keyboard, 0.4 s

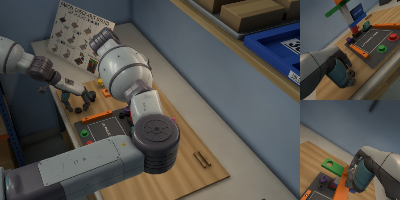R -33 791 1036, 2 100 3, 89 -4 45, 12, tips 25 37 133, 26 81 135, 9 56 79. L -301 1014 1120, 5 100 1, -98 5 -20, 43, tips 21 -27 153, 30 -90 155, 6 -90 155. Base. Camera 1057, 2 65 76, 100 -3 0

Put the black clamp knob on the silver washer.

R> z5 thumb 0 -3 0 index -2 4 0 L> f7 x16 thumb 0 -4 0 index 0 6 0 middle 0 6 0
